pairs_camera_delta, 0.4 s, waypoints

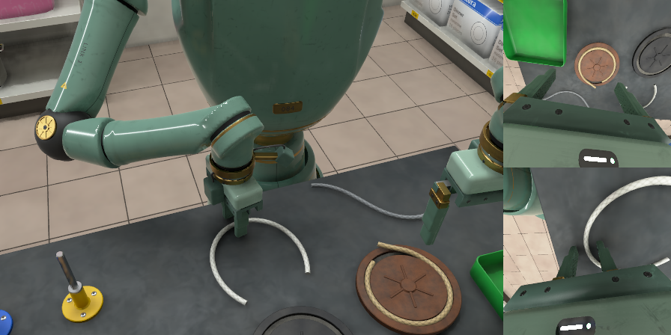R -29 92 825, 0 71 70, 48 61 -63, 35. L 284 76 614, 0 72 69, -98 13 -13, 110. Camera 650, 0 -72 -69

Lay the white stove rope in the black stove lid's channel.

R: position x=+0 y=+0 z=+0 rotation rx=-0.1 ry=+0.0 rz=+0.0 grip=-33 | L: position x=+0 y=+0 z=+0
